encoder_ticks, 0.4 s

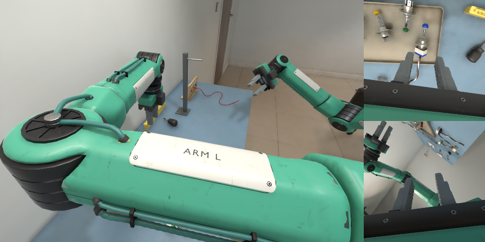R joints 46 19 -30 87 111 -87 -109, 584 -21 1012, -33 91 -25, -54 -40 -74, 36. L joints 101 60 -102 94 91 -86 -95, 621 416 965, 6 5 -100, 78 -62 2, 36. Torso joints 594. Camera 102 514 1353, 73 -30 -62, -39 -92 -1
2574,2267,1708,3041,3314,1055,804,36,3200,2733,884,3116,3080,1073,965,36,594

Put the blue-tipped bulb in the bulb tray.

done
